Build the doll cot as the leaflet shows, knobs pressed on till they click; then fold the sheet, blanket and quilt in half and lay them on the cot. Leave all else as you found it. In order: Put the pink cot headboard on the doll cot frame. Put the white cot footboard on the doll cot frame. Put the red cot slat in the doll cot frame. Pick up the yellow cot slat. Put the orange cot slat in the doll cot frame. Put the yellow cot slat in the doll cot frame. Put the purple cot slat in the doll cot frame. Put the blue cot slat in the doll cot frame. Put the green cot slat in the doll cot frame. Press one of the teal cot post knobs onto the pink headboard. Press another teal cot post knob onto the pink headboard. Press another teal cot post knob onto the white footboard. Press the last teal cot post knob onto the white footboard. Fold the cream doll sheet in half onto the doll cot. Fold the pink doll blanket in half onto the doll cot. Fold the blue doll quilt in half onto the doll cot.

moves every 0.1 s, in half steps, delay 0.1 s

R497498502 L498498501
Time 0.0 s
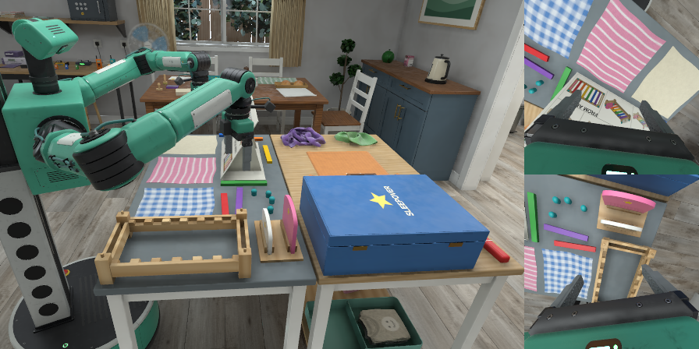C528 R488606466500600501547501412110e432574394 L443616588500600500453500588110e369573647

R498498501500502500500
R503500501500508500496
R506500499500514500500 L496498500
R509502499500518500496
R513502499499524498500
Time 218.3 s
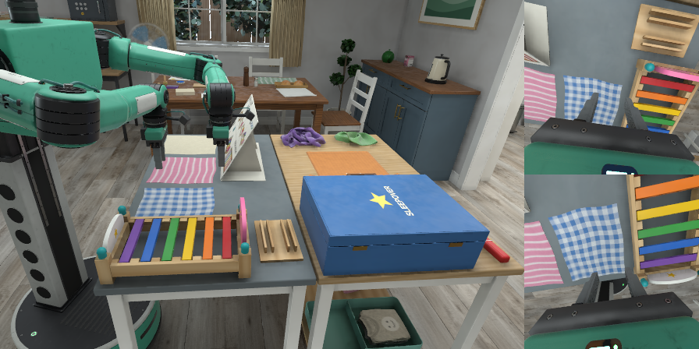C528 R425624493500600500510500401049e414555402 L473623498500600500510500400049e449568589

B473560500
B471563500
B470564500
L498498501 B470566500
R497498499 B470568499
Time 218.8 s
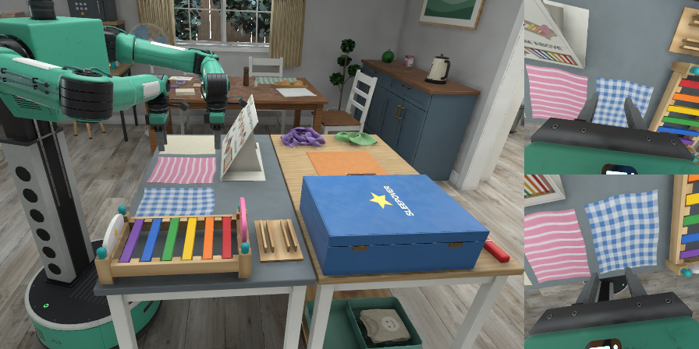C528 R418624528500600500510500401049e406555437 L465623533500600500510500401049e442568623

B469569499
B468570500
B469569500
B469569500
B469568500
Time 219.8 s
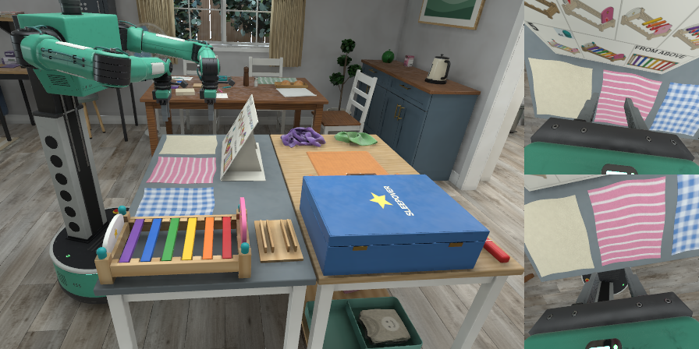C528 R401624604500600500510500401049e389555513 L449623609500600500510500400049e426568699

B476554499
B477550500
B479546500
B481542500
B483537500
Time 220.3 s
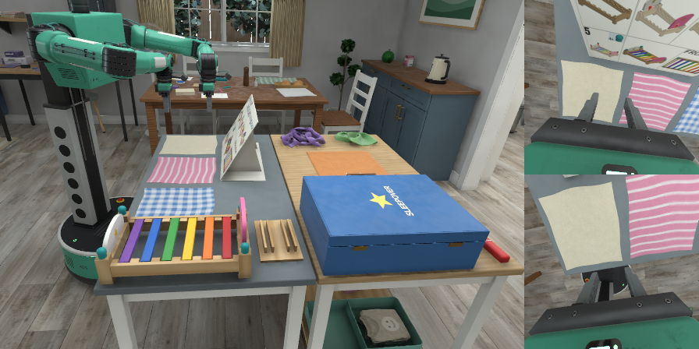C528 R395624634500600500510500401049e383555543 L443623638500600500510500400049e420568729

B485532500
B488527500
B490522500
B493516500
B495511500
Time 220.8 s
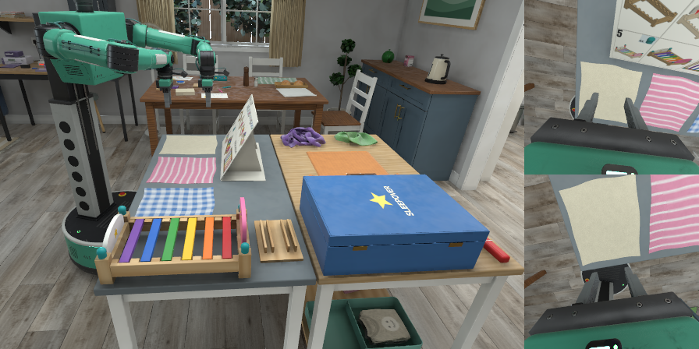C528 R391624652500600500510500401049e379555560 L439623656500600500510500400049e416568746

B498506500
hold
hold
hold
hold
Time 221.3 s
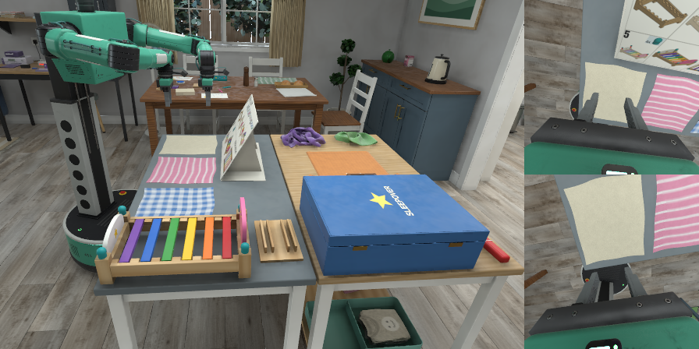C528 R391624654500600500510500401049e379555563 L439623659500600500510500400049e415568750

hold
hold
hold
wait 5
R497500499 L497500499
R497512499 L497512499
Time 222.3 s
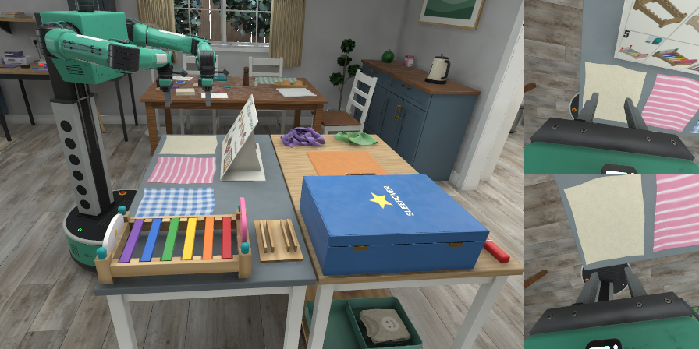C528 R391624654500600500510500401049e379555563 L438623659500600500510500400049e415568750

R497528499 L497528499
R497546499 L498546497
R497560499 L497560495
R496578498 L496580493
R496590498 L498592492
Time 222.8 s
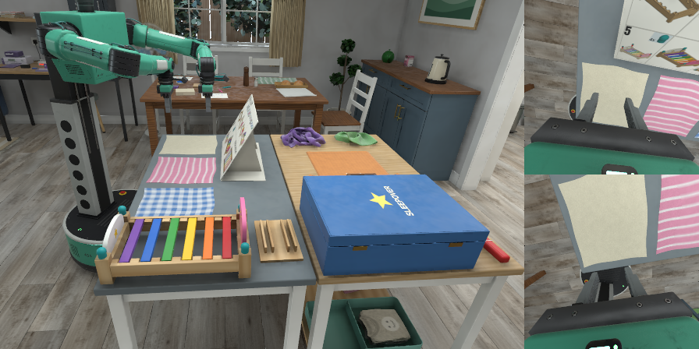C528 R391633654500600500510500401049e379560564 L438632658500600500510500400049e415572749

R493596497 L498598492
R496598498500500500500 L496600493
R496592498 L496594493
R496584498 L496586493
R495570499 L497572495
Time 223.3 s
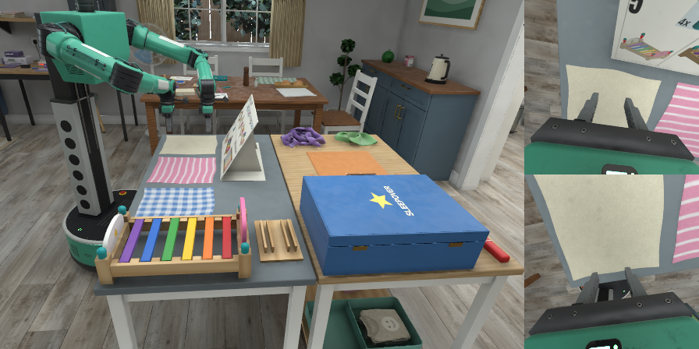C528 R390658654500600500510500400049e377575566 L438658656499600500510500400049e412585744

R497558499 L497558495
R497544499 L498542497
R497530499 L497530499
R497516499 L497516499
hold
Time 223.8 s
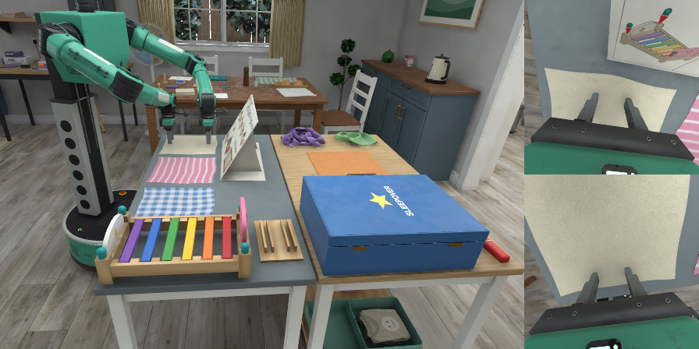C528 R390673653500600500510500400049e375583568 L438673655500600500510500400049e409592740

hold
hold
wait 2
R498500501 L498500501
R497502499 L498504501
R497504499 L498506501
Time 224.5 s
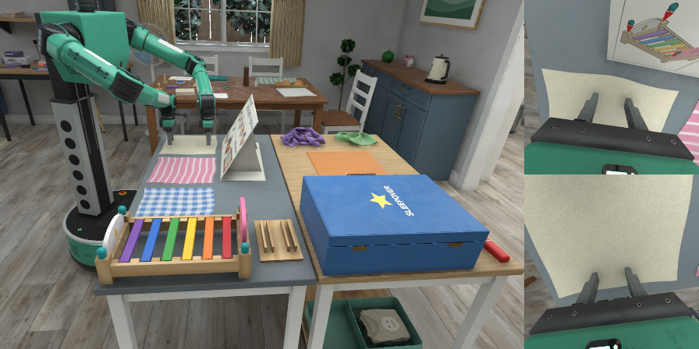C528 R390674653500600500510500400049e375584568 L438674655500600500510500400049e409592740

R498504501 L497504499
R498504501 L497504499
R498504501 L497504499
R497506499 L498504501
R498506501 L498506501
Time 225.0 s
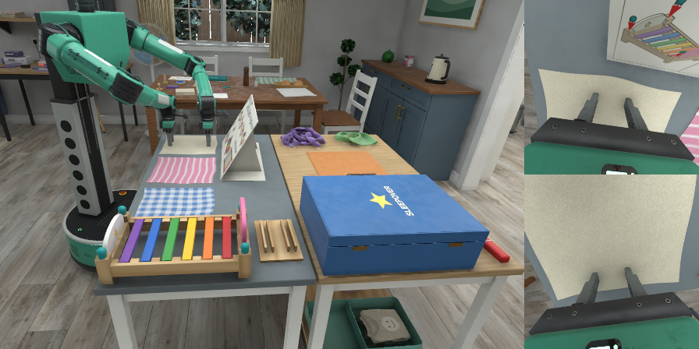C528 R390675653500600500510500400049e375585569 L438675655500600500510500400049e408593740

R497506499
hold
L498504501
R497504499
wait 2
L498504501500498500500
hold
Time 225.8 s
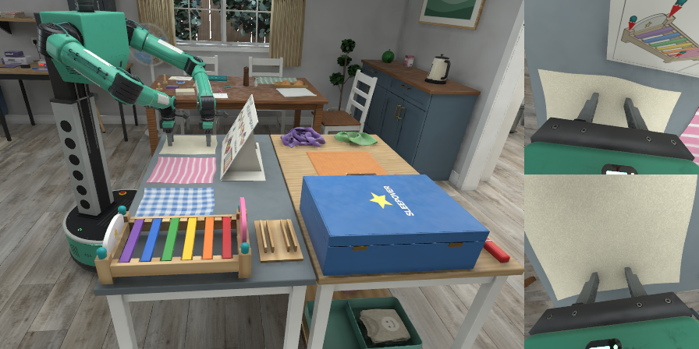C528 R390675653500600500510500400049e375585568 L438675655500600500510500400049e408593740

L498504501500500500500
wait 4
L498506501
hold
hold
R497504499500500500494 L498504501500500500495
hold
hold
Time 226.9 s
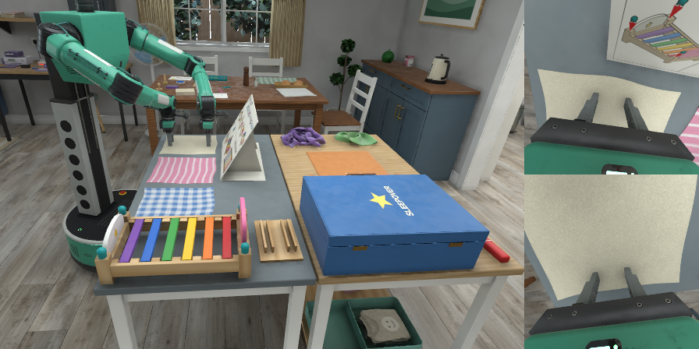C528 R390675653500600501510501400044e375585568 L438676655500600499510499400045e408593740

hold
R498504501498500501495 L498506501500500500493
hold
R499504498 L498504501
hold
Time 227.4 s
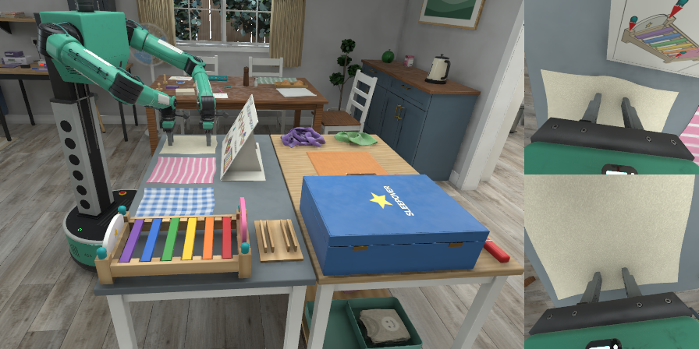C528 R390675653500600500510500400039e375585569 L438676655500600499510499400039e408593740

R499504498500500500494 L497506499500500500495
hold
L498504501
hold
R499506498499500498495 L498506501500500500494
hold
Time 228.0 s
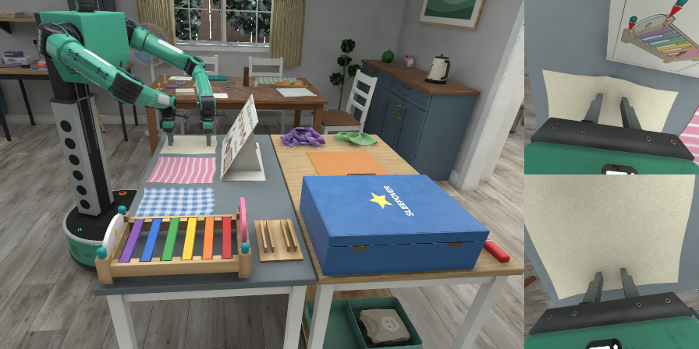C528 R390675653500600500510500400030e375585569 L438676655500600499510499400029e408593740

R499504498
L498504501
R499504498500500500493 L498504501500498500494
L498506501
hold
hold
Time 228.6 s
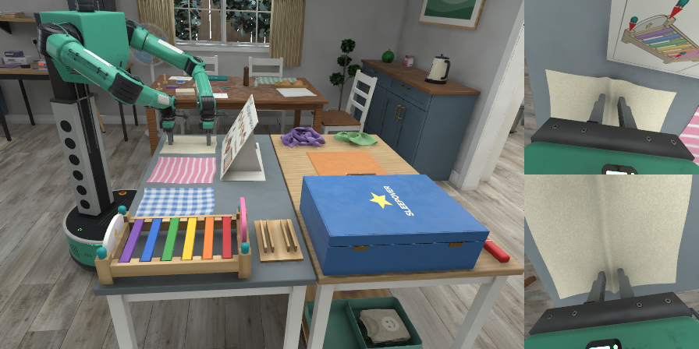C528 R390675653500600501510501400023e375585569 L438676655500600499511499401024e408593740

R499504498498500501496 L498504501500500500494
hold
hold
L498506501
R499506498499500498493 L498506501500500500494
hold
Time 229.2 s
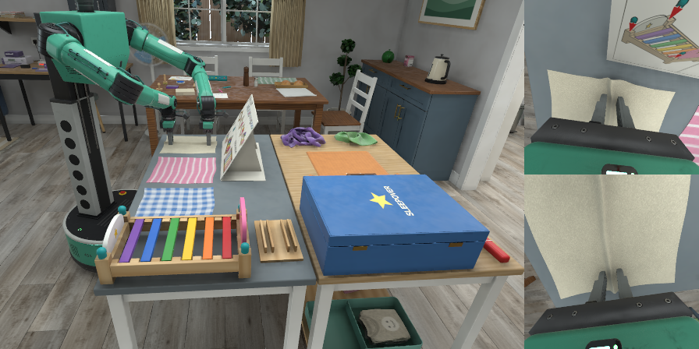C528 R390675653499600500510500400020e375585569 L438676655500600499510499401019e408593740

R498504497
R498504497500500500500
R498504497500500500496 L498504501500500500496
L498504501500500500504
R497506499
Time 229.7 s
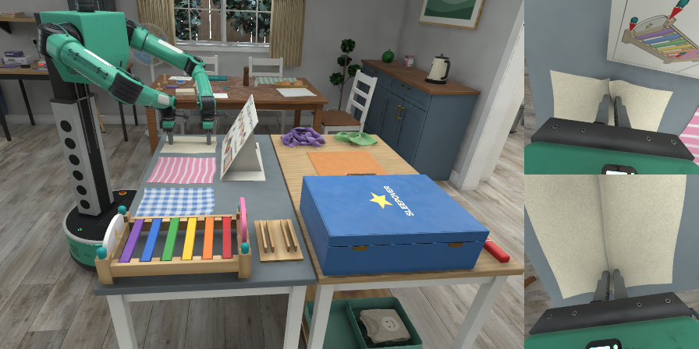C528 R390675653500600501510501400009e375585569 L438676655500600499510499401009e408593740

R498498501500500500500 L498498501
hold
hold
R497500499
L497498499500500500505
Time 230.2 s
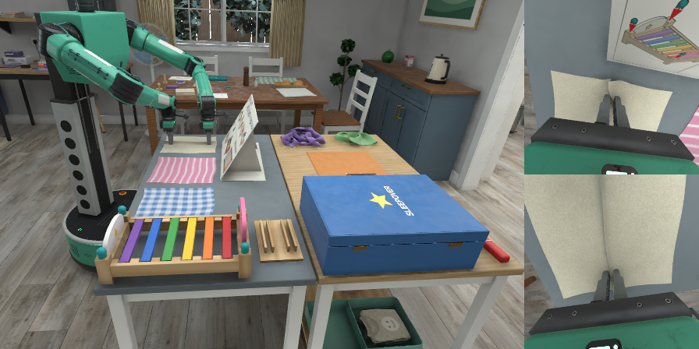C528 R390675653500600501510501400008e375585569 L438675655500600499510499401008e408593740

hold
R497500499500500500495 L497500499500500500495
L498500501500500500494
L498498501500500500495
hold
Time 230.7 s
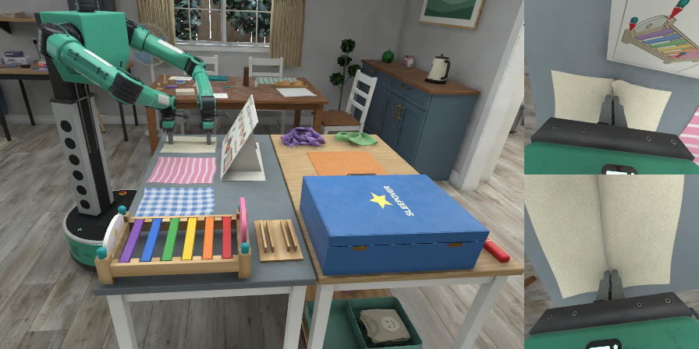C528 R390675653500600501510501400002e375585568 L438675655500600499510499401002e408593740

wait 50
R498492501 L499492498
R498484501 L497484499
R500474500 L498474501
R500466500 L498466501
R500458500 L500456500
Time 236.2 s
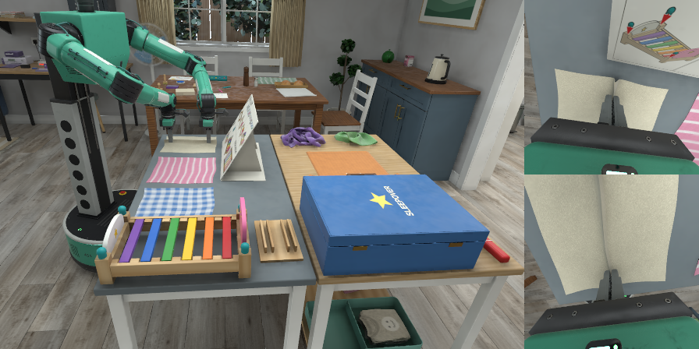C528 R390672653500600501510501400002e375583568 L438672655500600499510499401002e409592741

R497452499 L498450501
R497448499 L498448501
R500448500 L497448499
R498448501 L497448499
R498448501 L497448499502500499500
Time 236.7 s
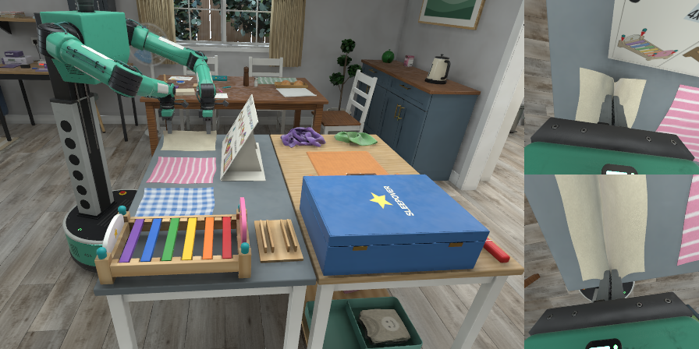C528 R390659653500600501510501400002e376577566 L438659655500600499510499401002e411587743

R497448499 L498448501
R500450500 L498448501
R498450501 L500446500
R498448501 L497448499
R497448499 L498448501
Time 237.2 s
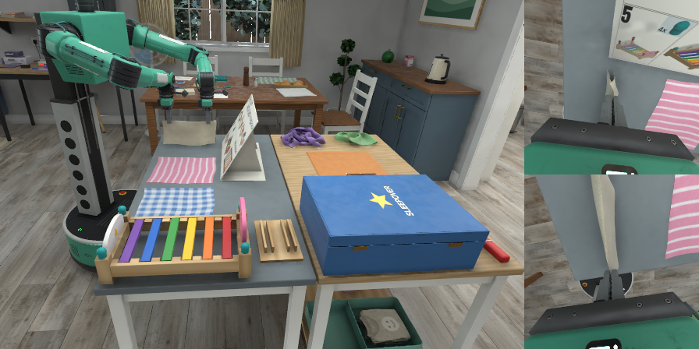C528 R390646653500600501510501401002e377569564 L438646655500600500510499401002e413581745

R499448498 L498448501
R497452499 L497450499
R498456501 L497454499
R498462501497500499500 L497462499
R498468501 L498468501
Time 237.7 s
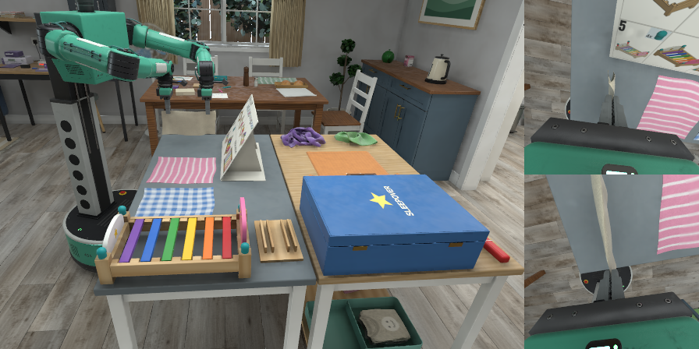C528 R390633653500600501510501401002e378562562 L438633655500600500510500401002e414575746

R498474501 L498474501
R497482499 L498482501
L497490499
hold
hold
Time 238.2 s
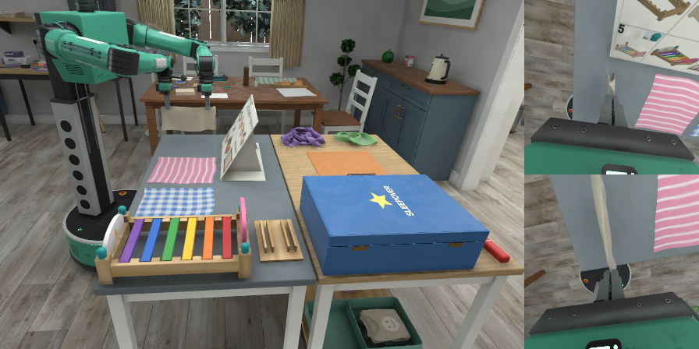C528 R390629653500600500510500401002e378558563 L438629655500600500510500401002e415572746

R498498501
hold
hold
hold
hold
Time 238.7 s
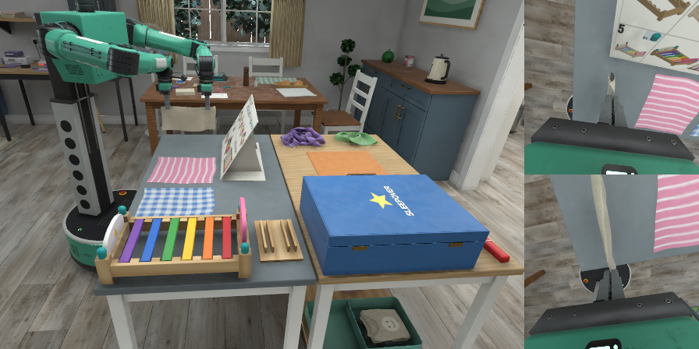C528 R390629653500600500510500401002e378558563 L438629655500600500510500401002e415572746

hold
hold
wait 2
B501497500
L498498501 B503493500
B506487500
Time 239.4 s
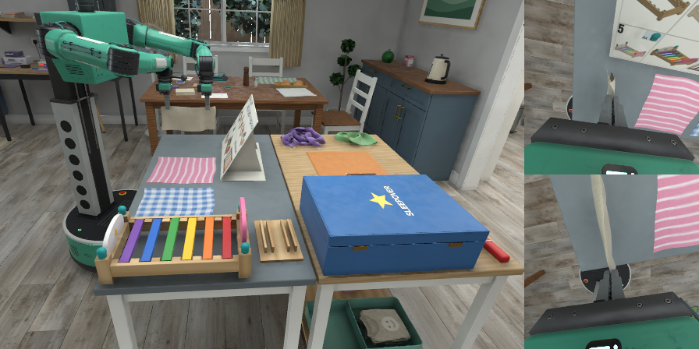C528 R390629653500600499510499401002e378558562 L438629654500600500510499401002e415572745

B509481500
B511474500
B513469500
B516464500
B518459500
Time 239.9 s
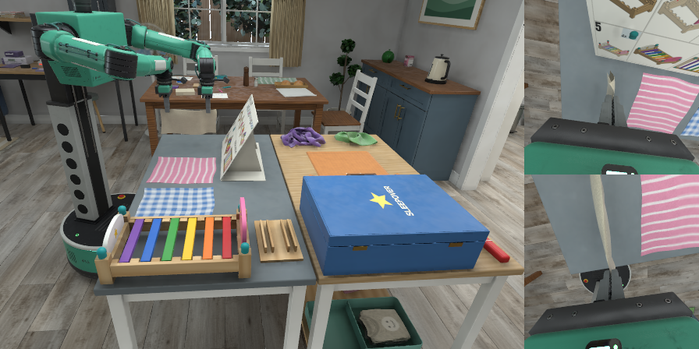C528 R393629639500600499510499401002e381558550 L441629641500600500510500401002e417572734

B520454501
B522449501
B524445500
B525442500
B526439500
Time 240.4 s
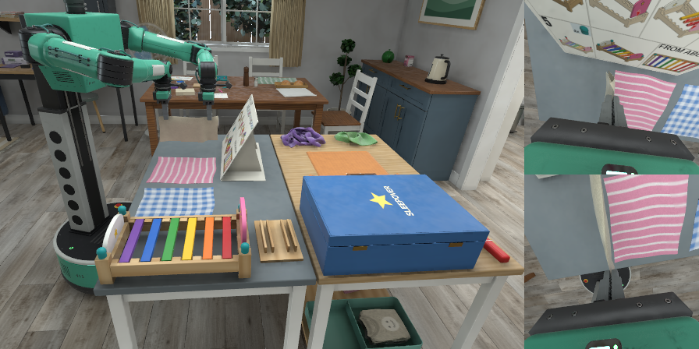C528 R398629612500600499510499401002e386558524 L446629613500600500511500401002e423572707

B528436500
B529434500
B529433500
B529431500
B530430500
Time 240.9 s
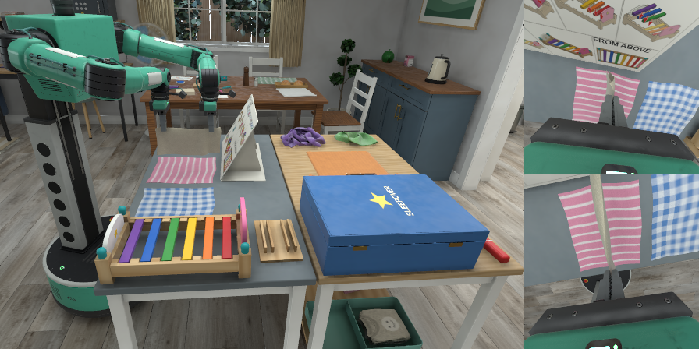C528 R406629575500600500510500401002e393558488 L454629576500600500511500401002e430572671

B531431500
B530431500
B530431501
B529434501
B528435500
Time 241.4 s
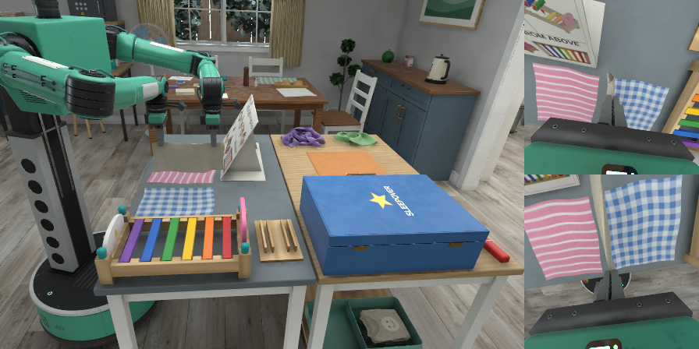C528 R413629536500600500510500401002e401558449 L461629537500600500511500401002e437572632

B527438500
B526441500
B524444500
B522448500
B521452500
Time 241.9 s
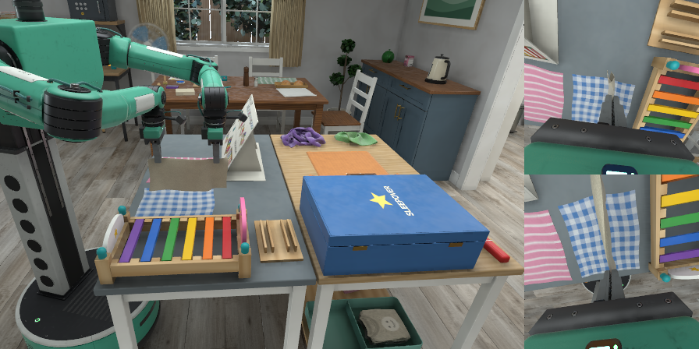C528 R420629502500600500510500401002e408558415 L468629504500600500511500401002e444572598

B519457500
B516462500
B514467500
B512473500
B510478500
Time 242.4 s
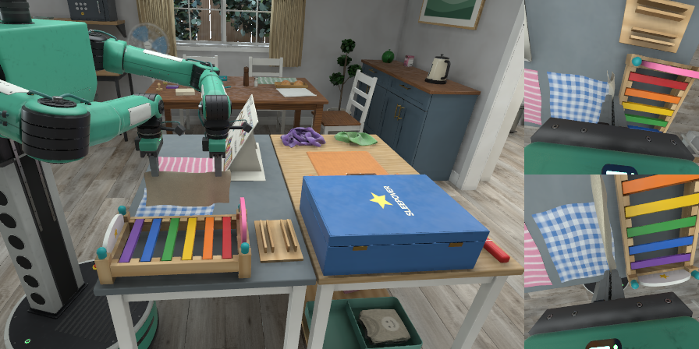C528 R424629480500600500510500401002e413558391 L472629481500600500511500401002e449572575

B507484500
B504490500
hold
hold
hold
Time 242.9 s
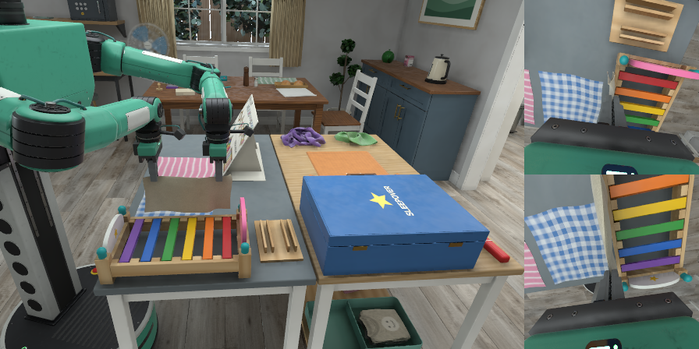C528 R425629473500600500510500401002e414558383 L474629475500600500511500401002e450572567

hold
hold
hold
hold
hold
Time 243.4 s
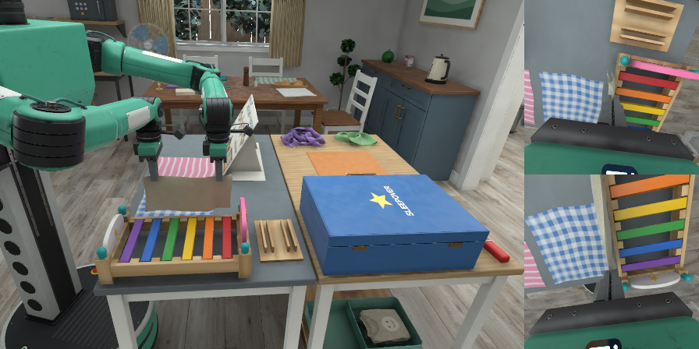C528 R426629474500600500510500401002e414558383 L474629475500600500511500401002e450572567

hold
hold
hold
hold
hold
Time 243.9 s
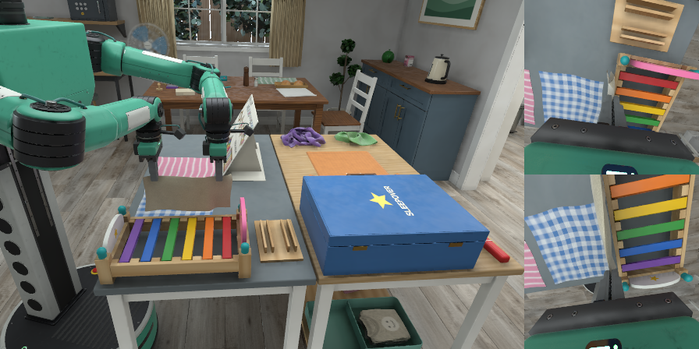C528 R426629474500600500510500401002e414558383 L474629475500600500511500401002e450572567

hold
hold
hold
hold
hold
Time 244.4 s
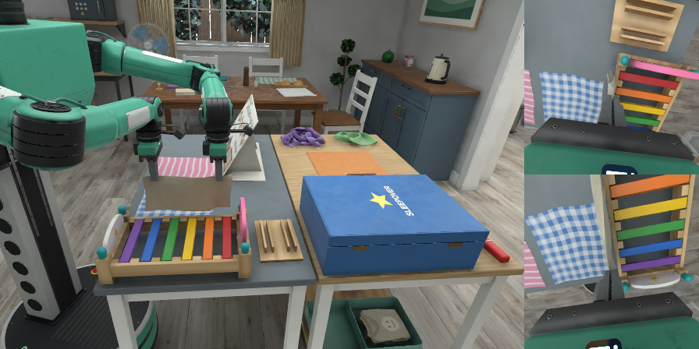C528 R426629474500600500510500401002e414558383 L474629475500600500511500401002e450572567

hold
hold
hold
hold
hold
R499498491 L499498491
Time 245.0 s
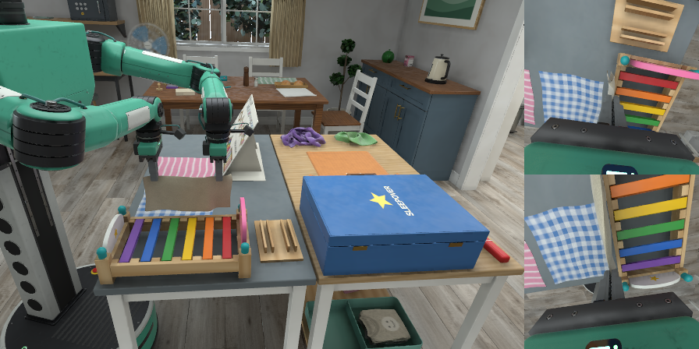C528 R426629474500600500510500401002e414558383 L474629475500600500511500401002e450572567

R498498480 L499498482
R499498468 L499498468
R500500458 L499498459
R500500446 L500498446
R500498437 L501498439
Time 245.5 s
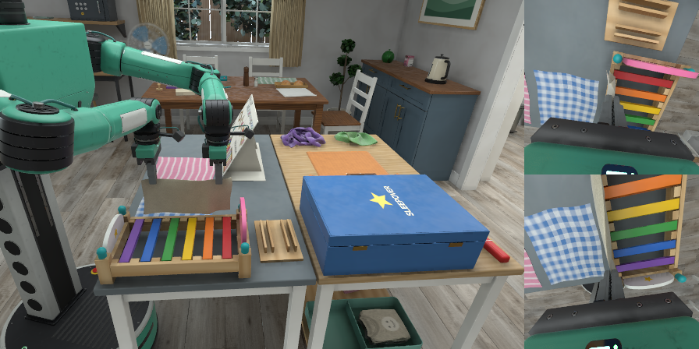C528 R426629468500600500510500401002e411558378 L474629469500600500511500401002e451572561

R500498434 L501498436
R500498434 L501496436
R499498436 L501496436
R500498437 L501498436
R501498436 L501498436
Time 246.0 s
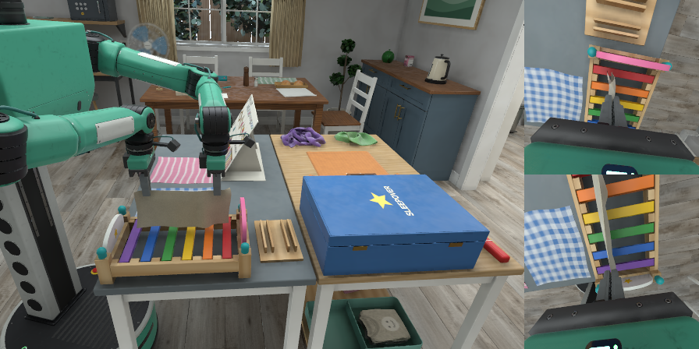C528 R426629451500600500511500401002e400556363 L475629453500600500511500401002e451572544

R501498436 L501498436
R500498434 L501498436
R500500437 L501500439
R500502442 L501502443
R501504448e463492473 L501504448
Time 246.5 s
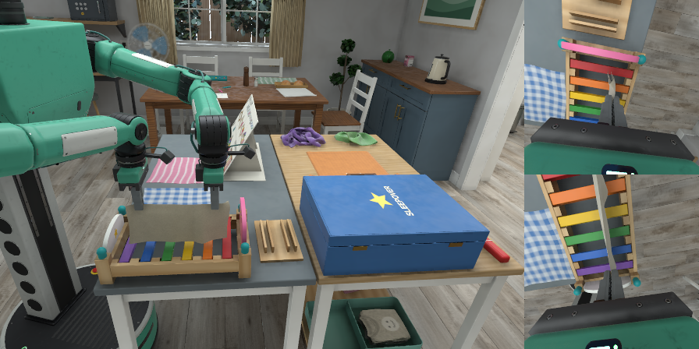C528 R427629433500600500511500401002e387555351 L475629435500600500511500401002e447571525

R502506457 L504504456
R502506464 L503504466
R502506473 L502506476500502500500
R500504481 L501504483
L500500493499500498500
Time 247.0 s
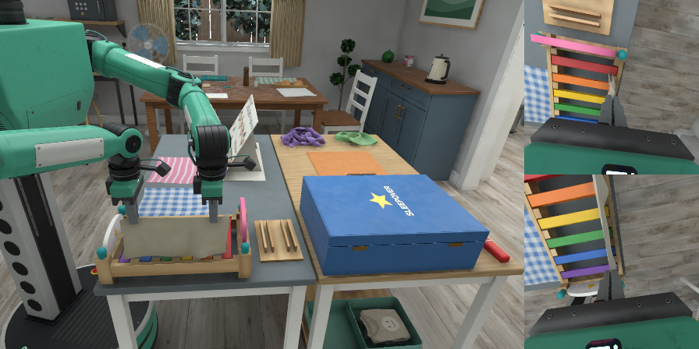C528 R428631422500600500511500401002e378554346 L476631424500600500510500401002e442570511

hold
hold
hold
R498498501
hold
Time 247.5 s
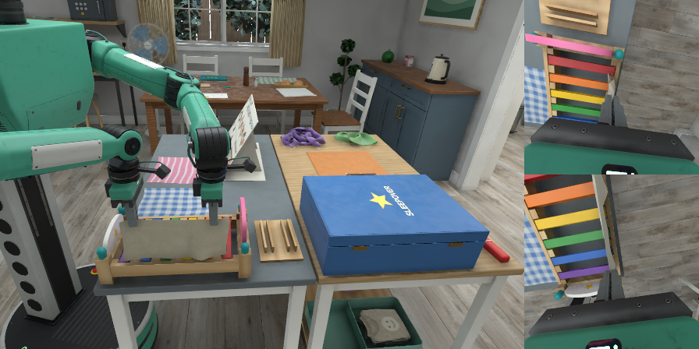C528 R428631420500600500510500401002e377555345 L476631423500600500510500401002e441570510

hold
hold
hold
hold
hold
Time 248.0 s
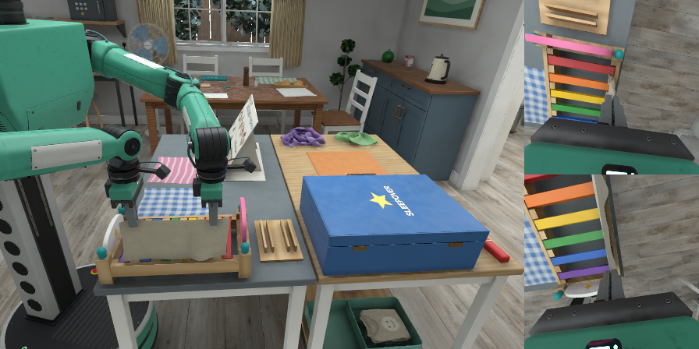C528 R428631420500600500510500401002e377555345 L476631422500600500510500401002e441570510

R497500507498500501500 L500500507497500499500
R497504511496500500500 L497504511496500500500
R498506515493500500500 L498508515493500500500
R497510518490502499500 L498510520492500498500
R496514521489500497500 L496512524489500497500
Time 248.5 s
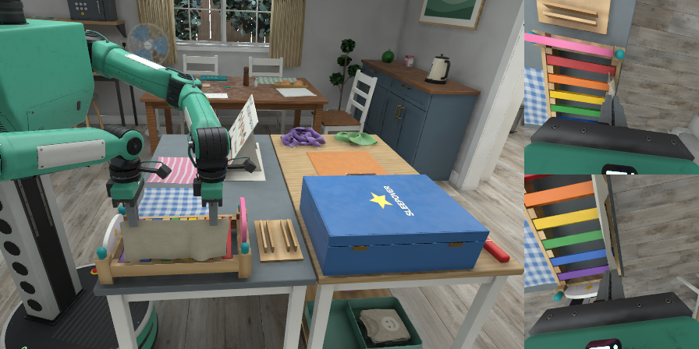C528 R428632422500600497510497401002e380555347 L476632424500600497510497401002e443571514

R494516525487500498500 L495514526487500498500
R495516526486500499500 L495516526486500499500
R497516525486500499500 L495518526486500499500
R496516524487500498500 L497518525486500499500
R496516524486500497500 L496516524487500498500
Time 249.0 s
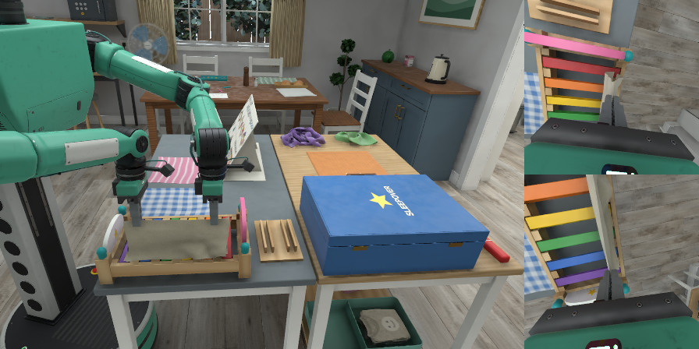C528 R427637427501599486510486402002e390557354 L475636430502599486510486402002e446577527

R496516524485500498500 L494516522487500498500
R496516521486500499500 L496516521485500498500
R496516521486500499500 L497518523485500498500
R497516523487500498500 L496518524486500499500
R496516524487500498500 L494516522486500499500
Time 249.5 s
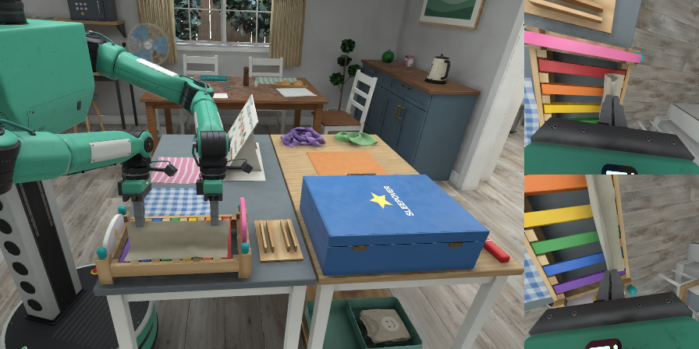C528 R427642433503596473510473404002e399560363 L475641435503596473510473404002e447583540

R494516522487500498500 L496516521487500498500
R496516521485500498500 L497516523487500498500
R497516523485500498500 L496516524486500499500
R497516523486500499500 L496516524485500498500
R496516521487500498500 L494516522485502498500
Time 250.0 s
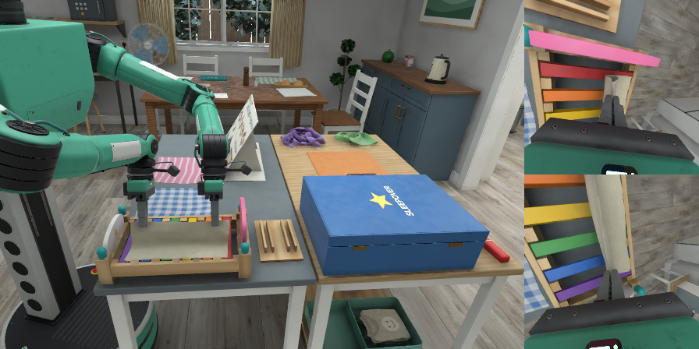C528 R426646438504592461509461408002e408564374 L474646441504592462510462408002e446589552

R496516521487500498500 L496516521487502498500
R496516524486500497500 L494516522487500498500
R497516525485500498500 L496516524486500499500
R495516526486500499500 L495516526486500499500
R495514526487500498500 L495516526485500498500
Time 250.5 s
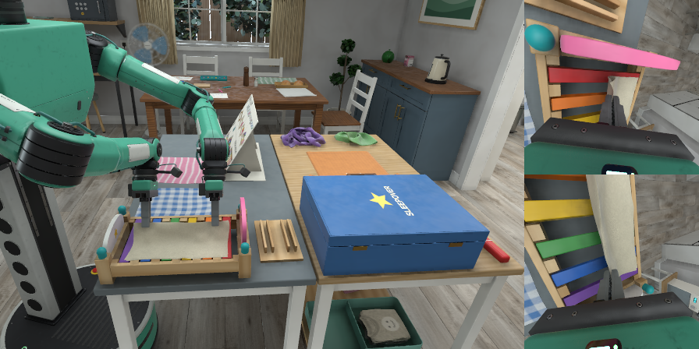C528 R426651444505586450508450414002e414568386 L474651447505587450509450414002e443595563

R495514526487500498500e521510555 L493516527487500498500
R495514526487500498500e524498560 L495514526487500498500
R497514525487500498500e525490565 L497512525487500498500
R496512521490498499500e517494553 L494510522490500499500
R497508518492500498500 L495508519492500498500
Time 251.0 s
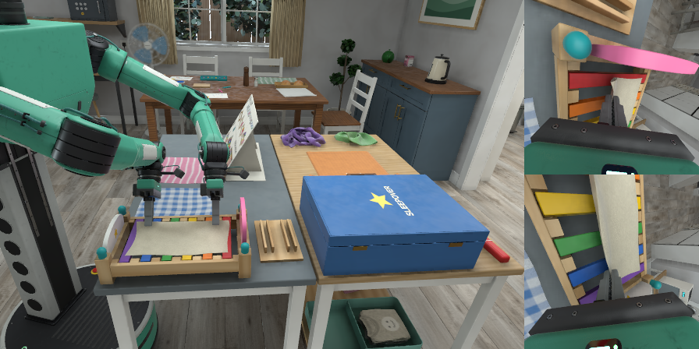C528 R425655451506580440508440421002e420570401 L473655453506580440508440421002e438600574

R497506514495500499500 L496506512493500500500
R495504508 L496506509496500500500
R498500504497500499500
hold
R497500499500500500500
